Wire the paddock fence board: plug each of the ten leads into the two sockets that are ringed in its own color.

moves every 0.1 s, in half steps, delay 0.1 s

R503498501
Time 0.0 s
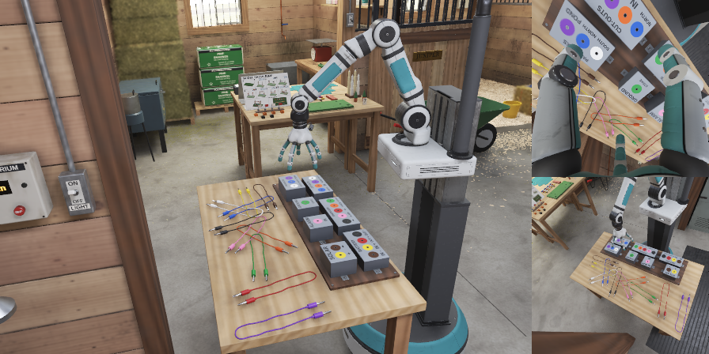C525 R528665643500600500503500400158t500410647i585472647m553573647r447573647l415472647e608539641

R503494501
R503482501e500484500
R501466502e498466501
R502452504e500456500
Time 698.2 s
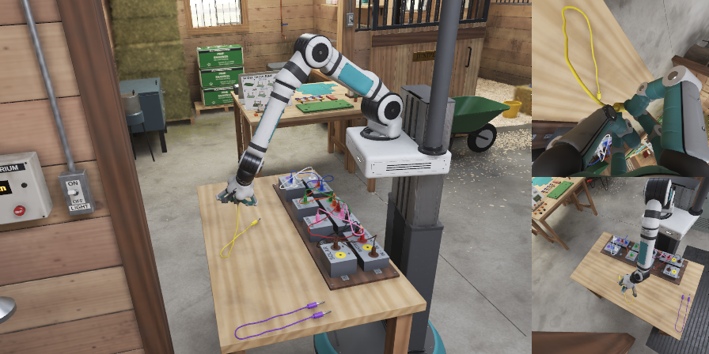C525 R460677577463584541497455589026t500528600i526492609m508510646r483513648l474492608e536541573

R508480438483466505500
R510482437483466505500
R514480437482468503500
R518480436481468502500
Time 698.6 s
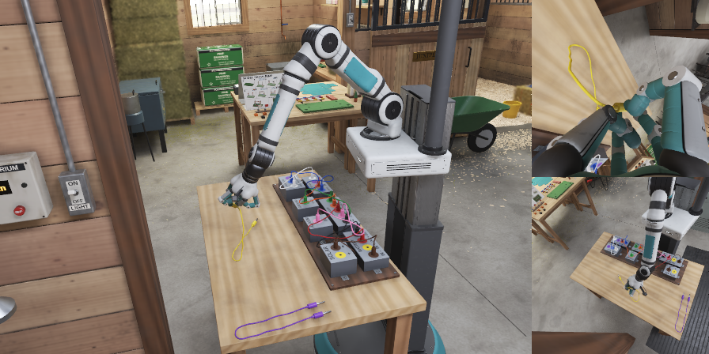C525 R461674562453586520476466591025t500528600i526492609m508510646r483513648l474492608e542535573

R524482435481466502500
R529482437480466500500
R535482441481468495500
R541484443482468493500
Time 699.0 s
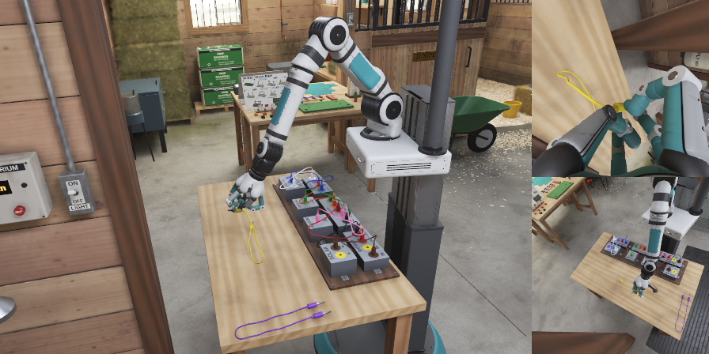C525 R466670548451587498456477587026t500528600i526492609m508510646r483513648l474492608e547531574

R546484445483468492500
R554486448484466489500
R559486455484466487500
R564488461485468485500
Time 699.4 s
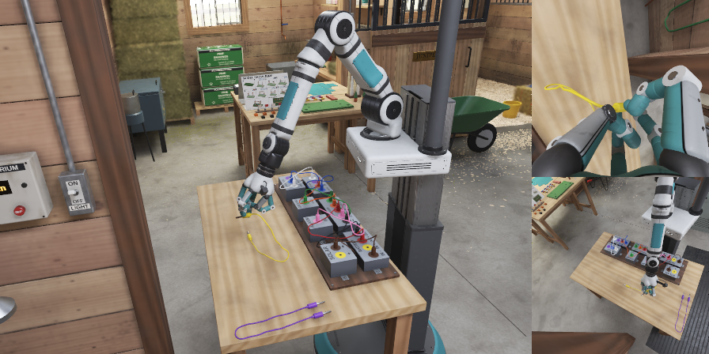C525 R477667535460589476434491575025t500528600i526492609m508510646r483513648l474492608e551527575

R568490466487468484500
R572492471488468481500
R573492477491470480500
R573492483493470479500
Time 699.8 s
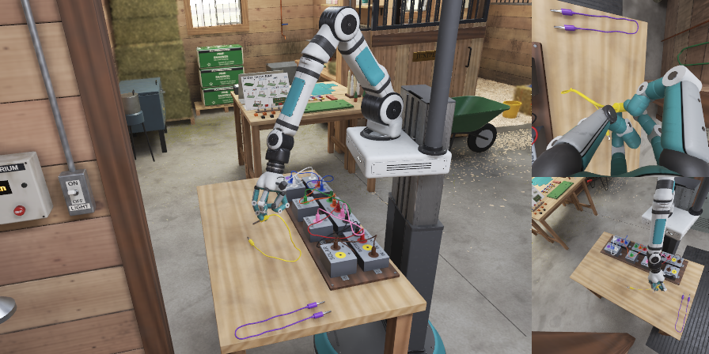C525 R495665526482590460417508555026t500528600i526492609m508510646r483513648l474492608e556524577

R572494486495468478500
R572494490497468477500
R571496493500470476500
R572498495502470475500
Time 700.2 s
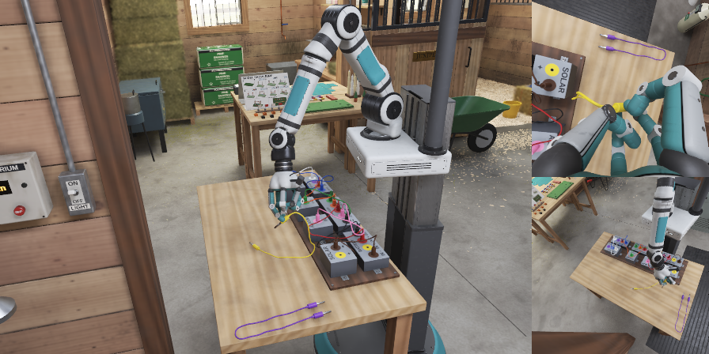C525 R511664523507590457409524534025t500528600i526492609m508510646r483513648l474492608e557523577

R571498498503470477500
R567498499506470478500
R564500501508470477500
R562500502508470479500
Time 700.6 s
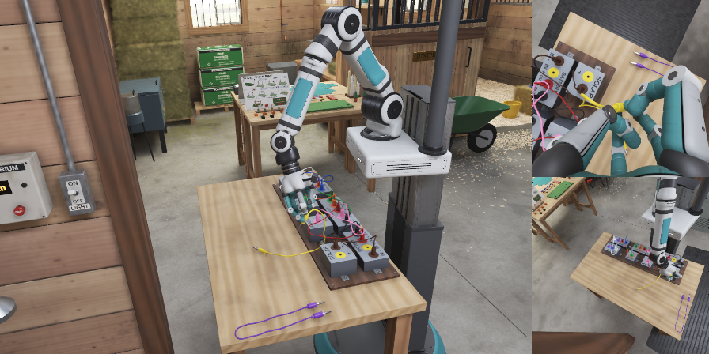C525 R525664523529589464408536517025t500528600i526492609m508510646r483513648l474492608e556524575

R560500502509470481500
R559502505511468480500
R557504506514468481500
R554504505514470483500
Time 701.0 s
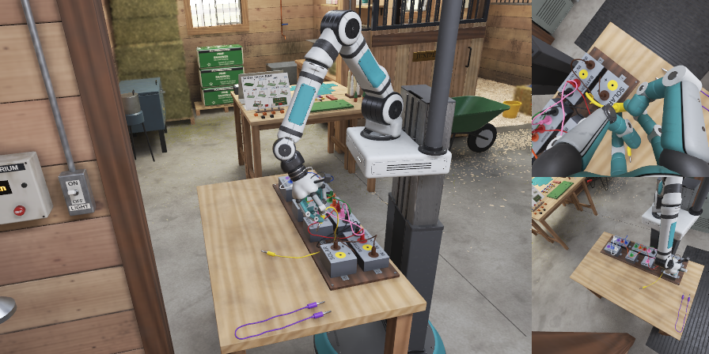C525 R540665524550585483414551498026t500528600i526492609m508510646r483513648l474492608e555528568

R552504504515470485500
R550508505515470485500
R544516505518470486500
R537524504520470485500
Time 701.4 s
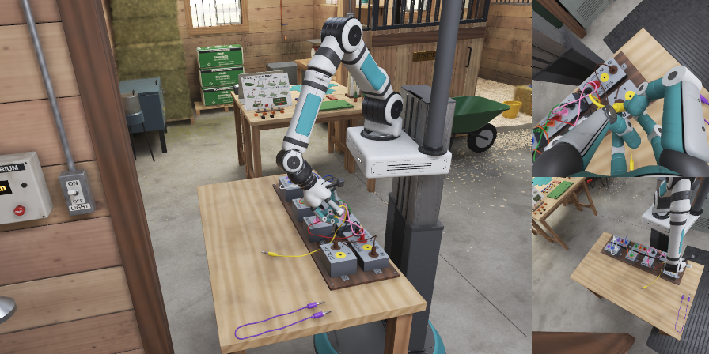C525 R550667525561579506422561486025t500528600i526492609m508510646r483513648l474492608e554533559

R522536501520472487500
R509548500521474489500
R503558501521476489500
R502562499519478489500
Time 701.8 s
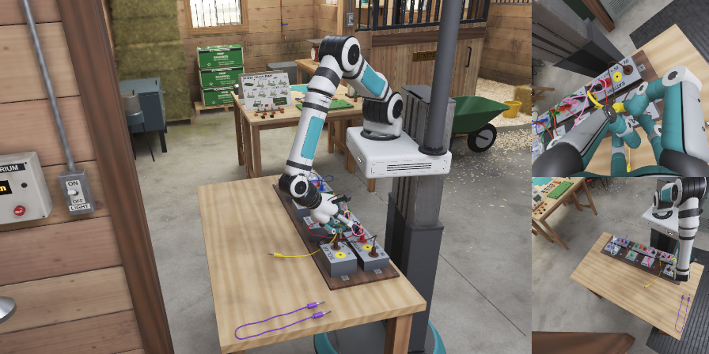C525 R553677526565570531432571482026t500528600i526492609m508510646r483513648l474492608e549547546

R502558499515486494500
R503550501507496497500
R502534504
R502522504500500500500
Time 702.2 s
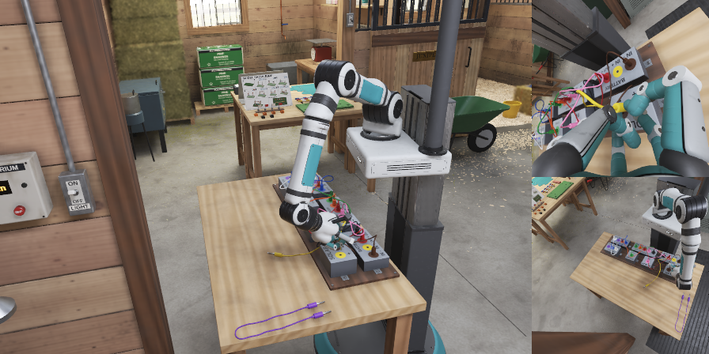C525 R553688526565565540436575483025t500528600i526492609m508510646r483513648l474492608e546559539

R502510504500500500500
hold
hold
hold
